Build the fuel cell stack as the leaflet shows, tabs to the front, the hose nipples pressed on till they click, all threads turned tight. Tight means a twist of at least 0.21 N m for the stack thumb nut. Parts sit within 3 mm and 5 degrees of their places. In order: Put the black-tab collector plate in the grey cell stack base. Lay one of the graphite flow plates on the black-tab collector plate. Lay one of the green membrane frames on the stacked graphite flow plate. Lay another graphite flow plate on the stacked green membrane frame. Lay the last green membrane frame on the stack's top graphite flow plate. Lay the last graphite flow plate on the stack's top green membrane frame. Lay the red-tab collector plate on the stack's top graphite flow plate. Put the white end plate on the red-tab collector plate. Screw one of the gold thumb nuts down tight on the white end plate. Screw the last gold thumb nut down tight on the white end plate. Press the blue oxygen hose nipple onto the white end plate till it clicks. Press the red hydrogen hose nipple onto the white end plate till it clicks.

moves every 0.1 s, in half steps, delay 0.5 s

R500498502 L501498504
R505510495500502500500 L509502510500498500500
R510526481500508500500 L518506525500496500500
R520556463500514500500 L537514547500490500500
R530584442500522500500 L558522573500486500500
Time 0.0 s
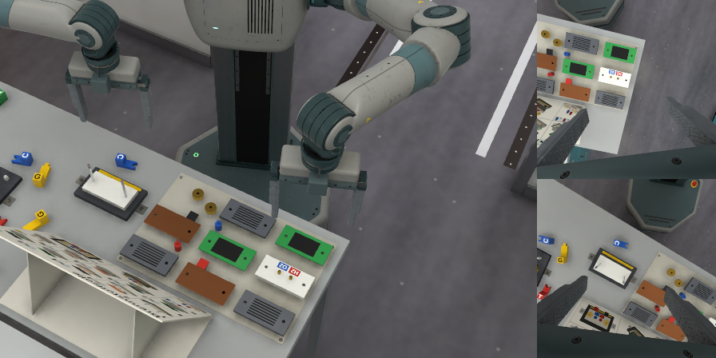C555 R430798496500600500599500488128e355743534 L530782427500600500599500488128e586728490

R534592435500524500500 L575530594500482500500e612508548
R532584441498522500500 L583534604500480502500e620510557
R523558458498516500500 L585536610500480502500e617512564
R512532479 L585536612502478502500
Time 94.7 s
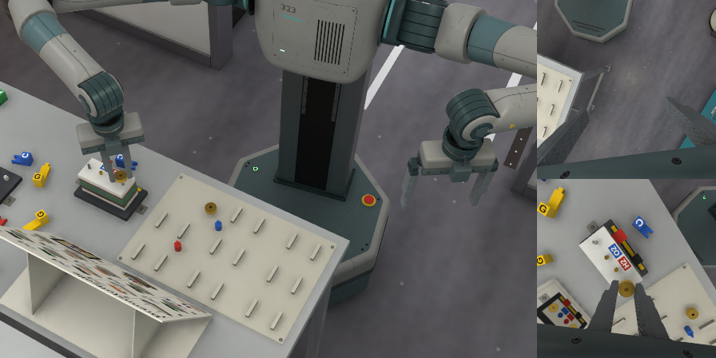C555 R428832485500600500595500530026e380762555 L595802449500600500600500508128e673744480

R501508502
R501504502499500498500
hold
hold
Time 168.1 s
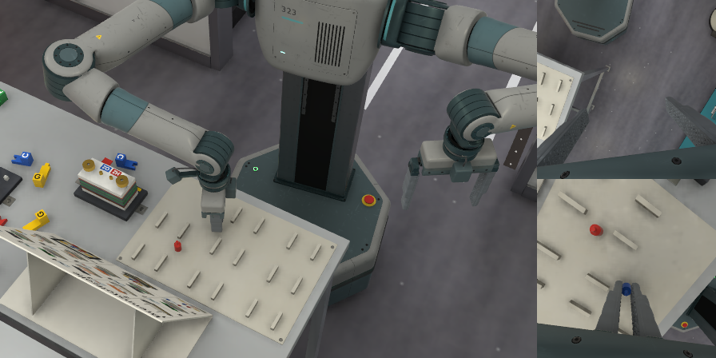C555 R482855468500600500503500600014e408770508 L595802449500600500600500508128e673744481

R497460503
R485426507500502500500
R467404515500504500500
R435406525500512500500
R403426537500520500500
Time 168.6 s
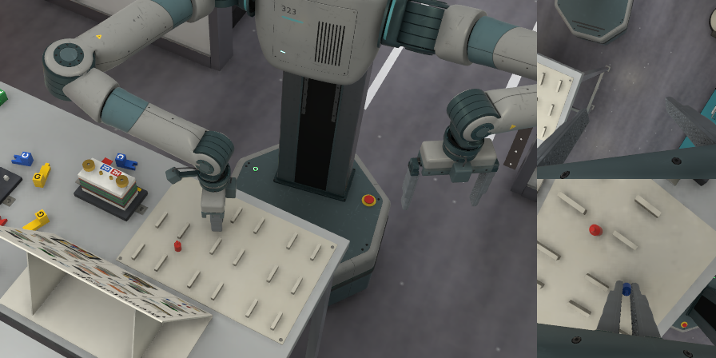C555 R482855468500600500503500600013e408770508 L595802449500600500600500508128e673744481

R382444545500524500500
R370454548500526500500
R368456549500526500500
R367458550500526500500
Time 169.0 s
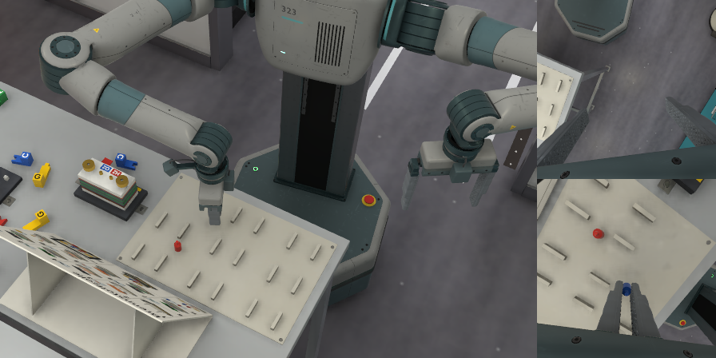C555 R480847468500600500504500600013e407765510 L595802449500600500600500508128e673744481

R367462550501526502500e438490620
R366470552501526502500
R364480553501526502500
R364490553500526500500
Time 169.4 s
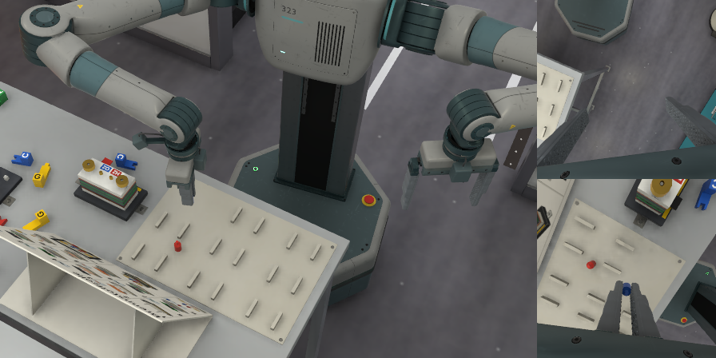C555 R464836474500600500515500599013e395760524 L595802449500600500600500508128e673744481

R366496552500526500500
R375502548501526502500
R407516538501518502500
R443528524
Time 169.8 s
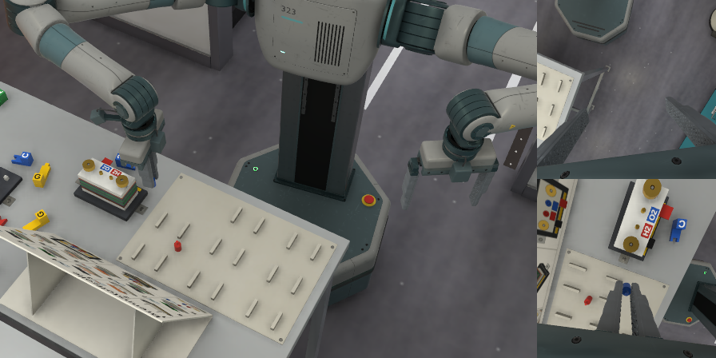C555 R442830482500600500529500596013e384759544 L595802449500600500600500508128e673745481

R474526512501504502500
R491516504
hold
hold
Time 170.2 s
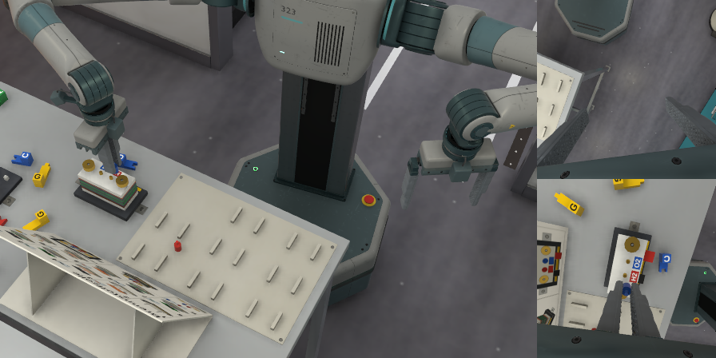C555 R421829490501600500543500590013e378762563 L595802449500600500600500508128e673745481

hold
hold
hold
hold
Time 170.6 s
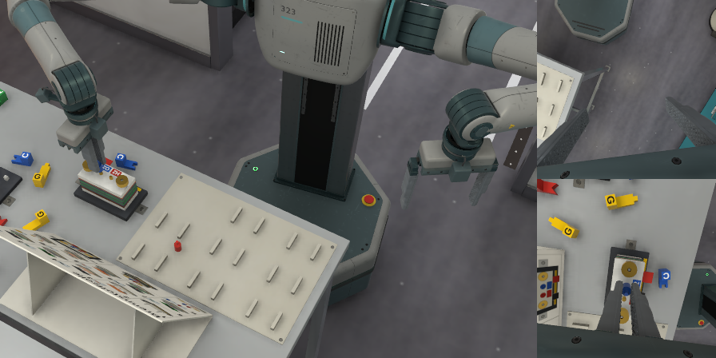C555 R414833492500600500547500588013e376765569 L594802449500600500600500508128e673745480

R503500501
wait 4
R501502502
R501506502
R501510502
